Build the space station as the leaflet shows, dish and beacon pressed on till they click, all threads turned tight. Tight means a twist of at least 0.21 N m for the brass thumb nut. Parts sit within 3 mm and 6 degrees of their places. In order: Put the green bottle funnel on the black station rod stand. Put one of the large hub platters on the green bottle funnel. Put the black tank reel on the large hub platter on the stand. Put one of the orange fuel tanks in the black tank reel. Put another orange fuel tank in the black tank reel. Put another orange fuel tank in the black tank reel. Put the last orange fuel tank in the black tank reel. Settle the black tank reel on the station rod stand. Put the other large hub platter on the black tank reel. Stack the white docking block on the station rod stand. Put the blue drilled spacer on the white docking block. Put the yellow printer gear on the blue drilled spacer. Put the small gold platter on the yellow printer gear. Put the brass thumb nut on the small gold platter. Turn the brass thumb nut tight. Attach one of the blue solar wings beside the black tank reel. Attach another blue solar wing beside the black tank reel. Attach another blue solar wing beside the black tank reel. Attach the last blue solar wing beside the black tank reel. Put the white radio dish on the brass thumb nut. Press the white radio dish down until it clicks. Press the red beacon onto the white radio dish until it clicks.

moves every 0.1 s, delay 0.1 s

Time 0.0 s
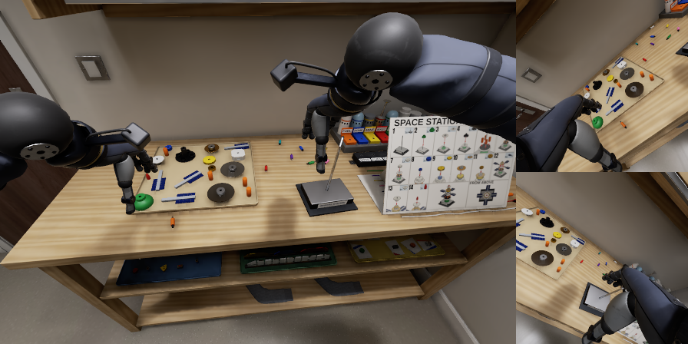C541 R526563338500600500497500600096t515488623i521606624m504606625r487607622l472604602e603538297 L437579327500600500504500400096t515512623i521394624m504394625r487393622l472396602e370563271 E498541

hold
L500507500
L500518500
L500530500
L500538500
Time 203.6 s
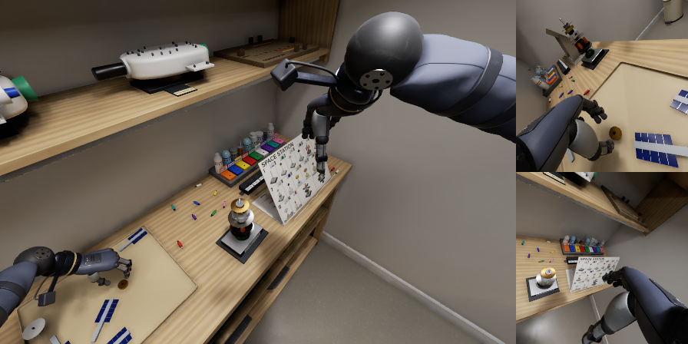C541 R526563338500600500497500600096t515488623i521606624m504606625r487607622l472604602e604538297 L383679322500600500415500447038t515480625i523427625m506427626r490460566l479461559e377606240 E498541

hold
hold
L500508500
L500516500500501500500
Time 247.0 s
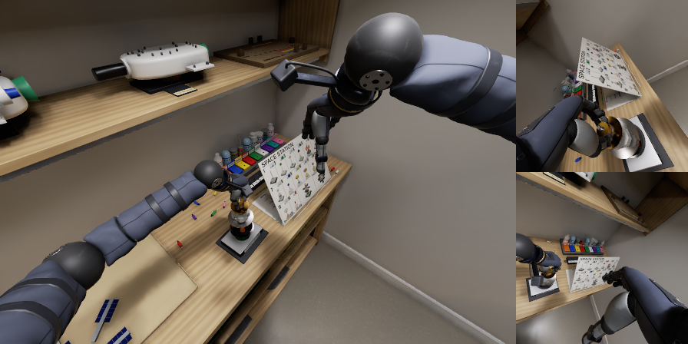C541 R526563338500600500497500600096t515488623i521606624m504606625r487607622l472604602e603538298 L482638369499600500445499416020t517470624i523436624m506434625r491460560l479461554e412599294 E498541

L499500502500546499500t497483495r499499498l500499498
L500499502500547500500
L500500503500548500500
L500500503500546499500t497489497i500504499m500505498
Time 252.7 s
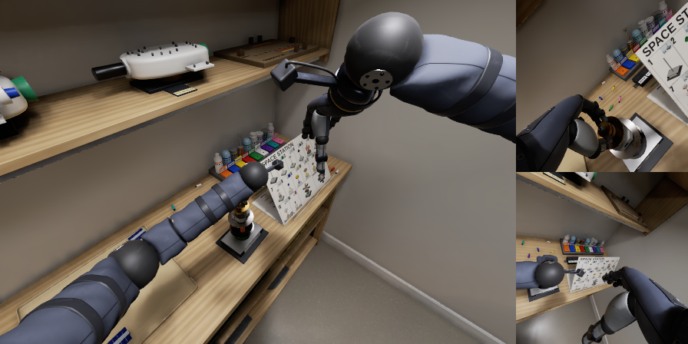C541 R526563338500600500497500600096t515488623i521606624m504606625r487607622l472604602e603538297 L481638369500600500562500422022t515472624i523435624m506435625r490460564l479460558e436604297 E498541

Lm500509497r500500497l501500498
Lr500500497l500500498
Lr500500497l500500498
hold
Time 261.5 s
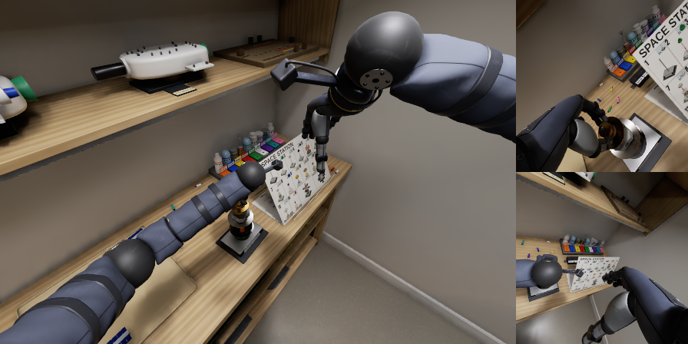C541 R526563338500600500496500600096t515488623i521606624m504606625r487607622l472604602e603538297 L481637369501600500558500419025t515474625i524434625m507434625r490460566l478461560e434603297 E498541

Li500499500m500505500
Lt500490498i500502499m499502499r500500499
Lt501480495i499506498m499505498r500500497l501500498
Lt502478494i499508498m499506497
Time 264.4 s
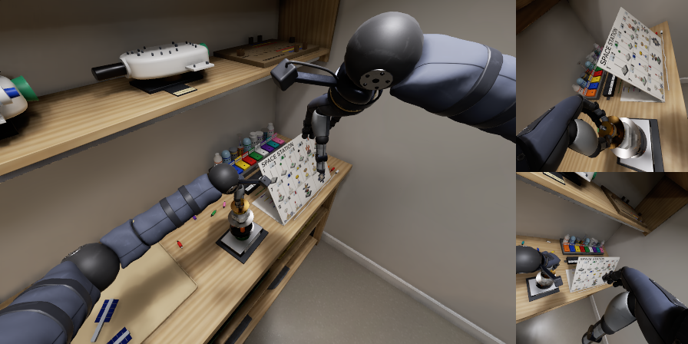C541 R526563338500600500497500600096t515488623i521606624m504606625r487607622l472604602e603538297 L481637369500600499491499400020t515471624i524435625m506437624r490457556l478458551e417602294 E498541

L501499500501510499500
hold
hold
L502500500499520500500
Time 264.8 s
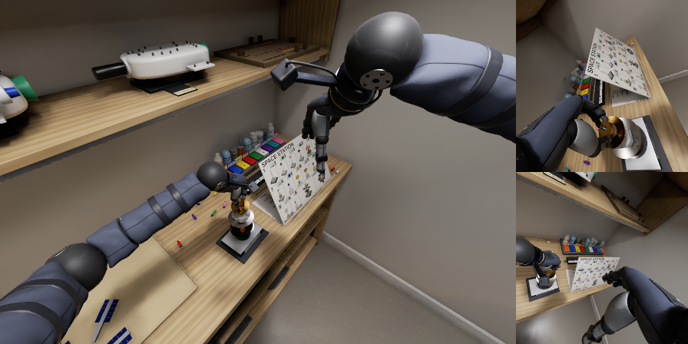C541 R526563338500600500497500600096t515488623i521606624m504606625r487607622l472604602e604538297 L481637369500600500469500405020t515471624i524435625m506438624r490457556l478458551e413600293 E498541

L502499500500536500500e488485504
L501499500501527500500
L501499500500511500500
Lt499478492i498513495
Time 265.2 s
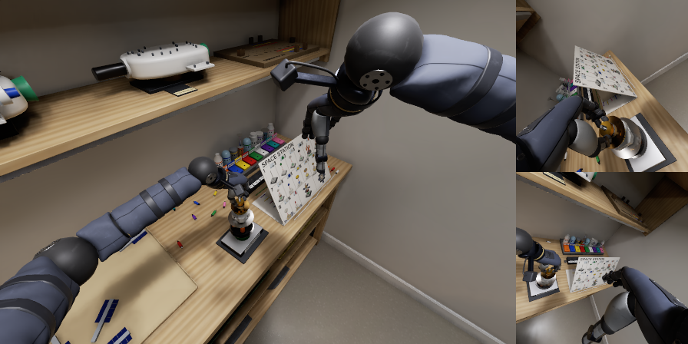C541 R526563338500600500496500600096t515488623i521606624m504606625r487607622l472604602e604538297 L481637369500600500439500420020t514471624i524435625m506438624r490457556l478458551e410597294 E498541

L502499499500500500500
hold
hold
L501499499500519500500
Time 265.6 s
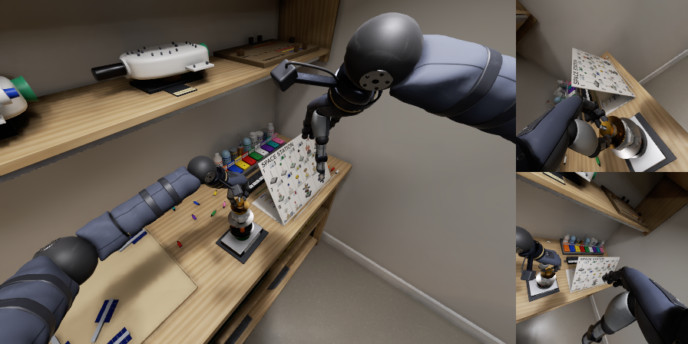C541 R526563338500600500497500600096t515488623i521606624m504606625r487607622l472604602e604538297 L481637369500600500438500421020t514471624i524435625m506438624r490457556l478458551e410596294 E498541

L502499499500536500500
L502499499500528500500
hold
L501499498500503500500
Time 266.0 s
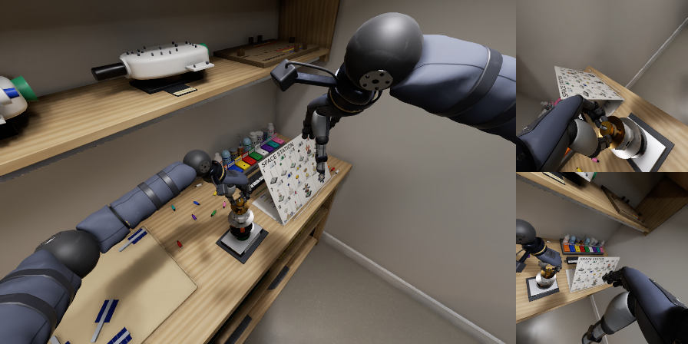C541 R526563338500600500497500600096t515488623i521606624m504606625r487607622l472604602e604538297 L481637369500600500416500446020t515471624i524435625m506438624r490457556l478458551e411594296 E498541

hold
hold
L501499498500519500500
L501499498500536500500
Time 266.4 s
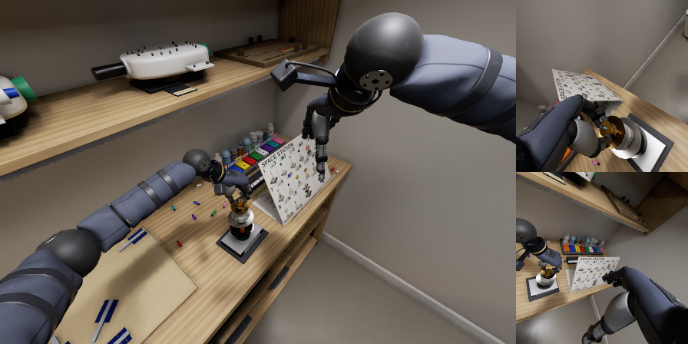C541 R526563338500600500497500600096t515488623i521606624m504606625r487607622l472604602e604538297 L481637369500600500415500448020t515471624i524435625m506438624r490457556l478458551e411594296 E498541

L501499498500528500500
L501499498500511500500
hold
hold
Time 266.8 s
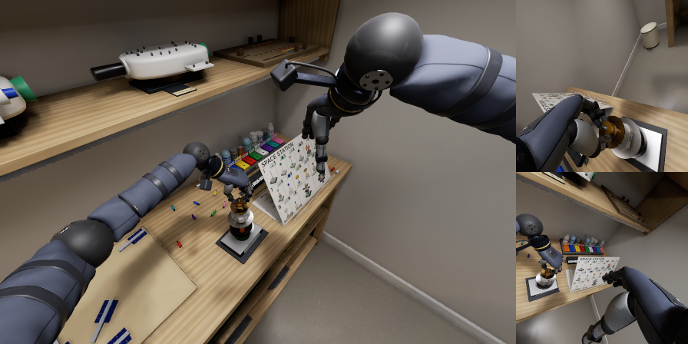C541 R526563338500600500497500600096t515488623i521606624m504606625r487607622l472604602e603538297 L481637369500600500402500479019t515471624i523434625m506438624r490457556l478458551e417591300 E498541

L501499498500520501500
L501499498500536501500
L501499497500528500500t499479493i498516496m500506498
L500499496500512500500
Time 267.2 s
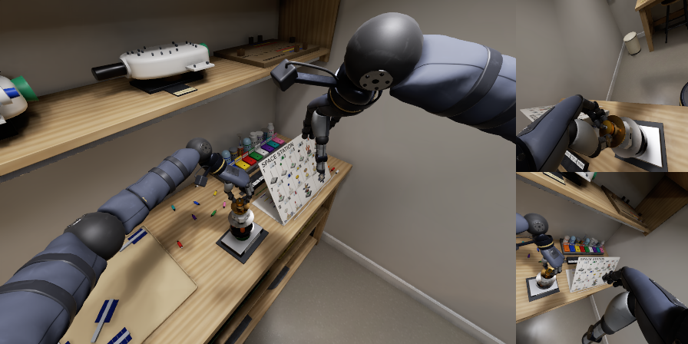C541 R526563338500600500497500600096t515488623i521606624m504606625r487607622l472604602e604538297 L482637370500600500400500505020t517471624i523433625m506439624r490457556l478458551e424588303 E498541

Lt494478492m500503499
hold
Lt494483495i500513496m500502499
Lt498494499i500505499m500501500
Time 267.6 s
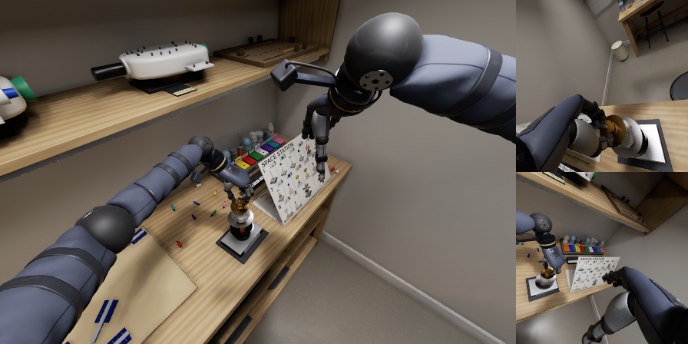C541 R526563338500600500496500600096t515488623i521606624m504606625r487607622l472604602e604538297 L481637370501600501401500514019t519471624i522433626m506440624r490457556l478458551e427587305 E498541

Lt500501500i500499500m500499500
L499500495499501501500t500502500i500498500m500497500
Lt500503500i500496500m500496500
Lt500503500i500496500m501496500
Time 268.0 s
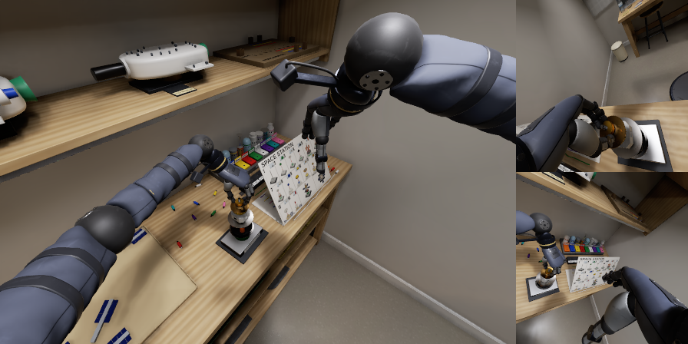C541 R526563338500600500497500600096t515488623i521606624m504606625r487607622l472604602e603538297 L481637370500600500401500514024t519473625i522431626m505438625r490457556l478458551e427587305 E498541

Li500498500m501497500
Li500501500
L499500499500498500500
L499501498500489501500
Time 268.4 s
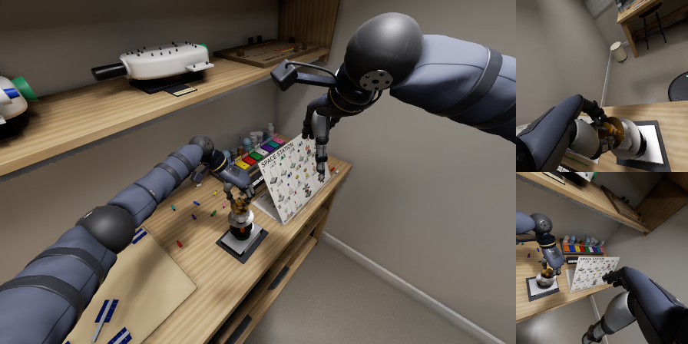C541 R526563338500600500497500600096t515488623i521606624m504606625r487607622l472604602e603538297 L481637369500600500401500515030t519476625i522428626m506434625r490457556l478458551e427587305 E498541

L499501496499477501500
L498501496499465500500
L498500498500457500500
L499500499500459500500e477517482
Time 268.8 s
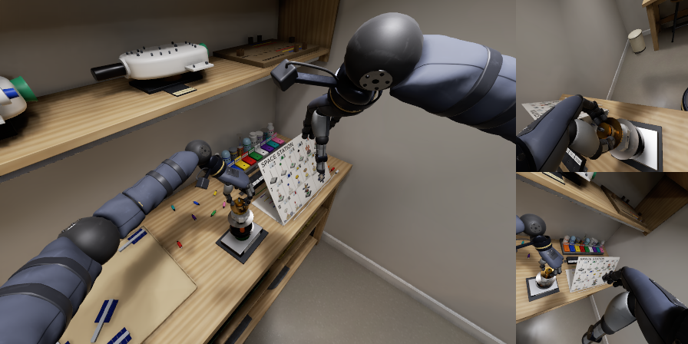C541 R526563338500600500497500600096t515488623i521606624m504606625r487607622l472604602e603538297 L481637368499600499401499483030t519476625i522430626m506432625r490457556l478458551e417592300 E498541

L499500500500467499500t496497500i501503500m500501500r500502507l501503507
L499500500500480499500t496495500i501506500r500503510l501503509
Ll501502507
Lt499495500i501506500
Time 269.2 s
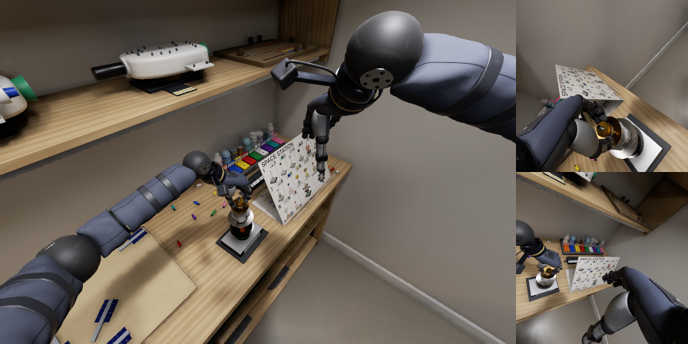C541 R526563338500600500497500600096t515488623i521606624m504606625r487607622l472604602e603538297 L481637368501600499420500440028t516474625i523432626m506430626r490459562l479461557e410596295 E498541

Lt499495500i500501500
hold
Lt500498499i499505499m500503499
Lt501490496i499511497m500508497r500499498l500500499
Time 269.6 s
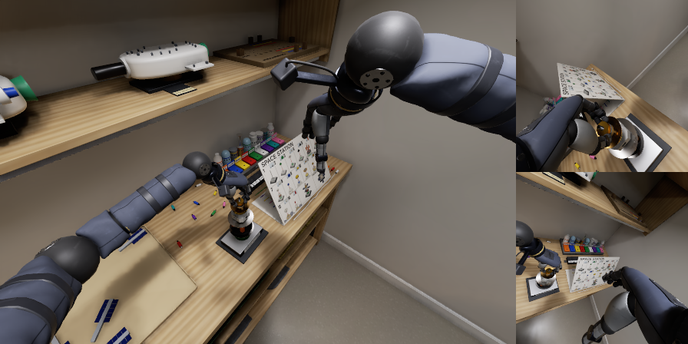C541 R526563338500600500497500600096t515488623i521606624m504606625r487607622l472604602e603538297 L481637368501600499421500439022t515469625i524434626m506430626r490460566l479461559e410596295 E498541

Lt502481493i498515496m499512496r500500497l500500497
Lt502477492i498516495m499513495l501500497
Li498514495r500500497
Lr500500497l501499497
hold
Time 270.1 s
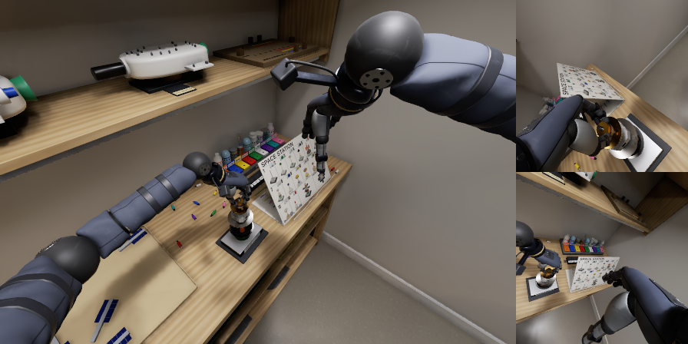C541 R526563338500600500497500600096t515488623i521606624m504606625r487607622l472604602e603538297 L481637368501600499421500439019t515468624i525437626m506432625r490460563l479461557e410597295 E498541

Lr500500497
Lr500499497l500500498
L499499500500501501500
L499500500500511501500r500499498l500499498
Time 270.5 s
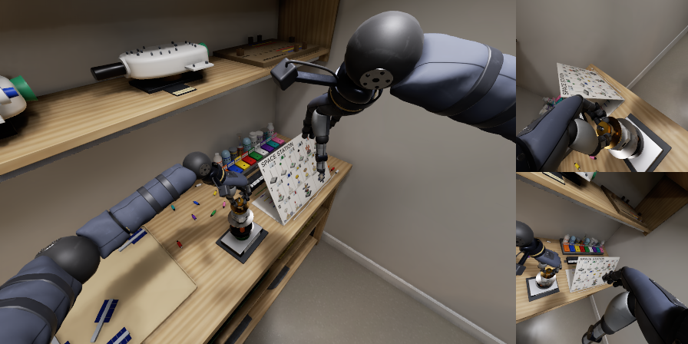C541 R526563338500600500497500600096t515488623i521606624m504606625r487607622l472604602e603538297 L481637368501600499420500439019t515468624i525437626m506432625r490460559l479460553e410597295 E498541

L499500500500523500500
L499499500500520500500
L499499499500509500500i497515495r500499499l500499499
hold
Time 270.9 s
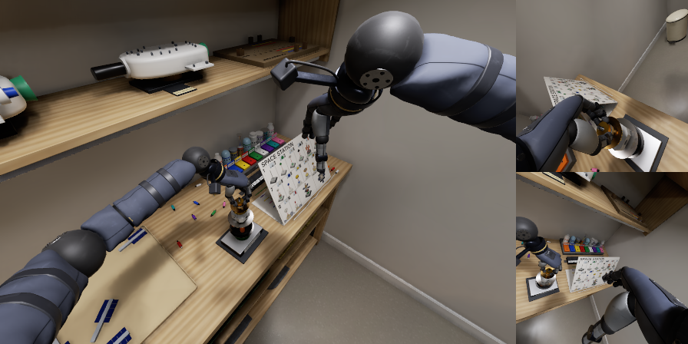C541 R526563338500600500497500600096t515488623i521606624m504606625r487607622l472604602e603538297 L481637368500600498409499459018t519468624i525436626m505433625r490459557l479459552e413595297 E498541

L499499499501501500500t497479492m501510497
Lr499499499
L499500499500501500500
L500500499500508500500
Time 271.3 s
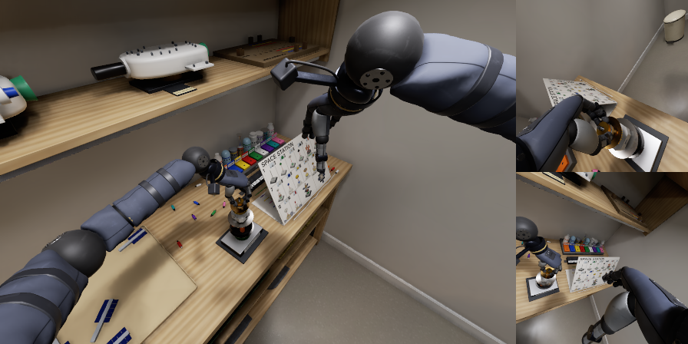C541 R526563338500600500497500600096t515488623i521606624m504606625r487607622l472604602e603538297 L481637368500600499408499460018t519468624i525436626m506433625r490458556l478458551e413595297 E498541

L500500499500517500500t496479492
L500500500500515500500
L500500500500507500500
Lt493479492i497512496m501511496r500499500
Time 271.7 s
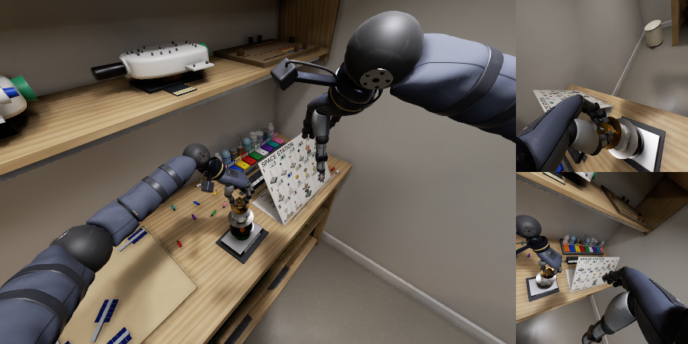C541 R526563338500600500497500600096t515488623i521606624m504606625r487607622l472604602e603538297 L481637368500600499403499475017t520467624i525438625m505433625r490458556l478458551e416593299 E498541

hold
hold
Lt492479492i498512496
hold
Lt491479491
L500501499
Lt490479491
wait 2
Lt493487496i499507498m501507498
Lt499498500i500501500m500501500
Lt500501500i500498500m500499500
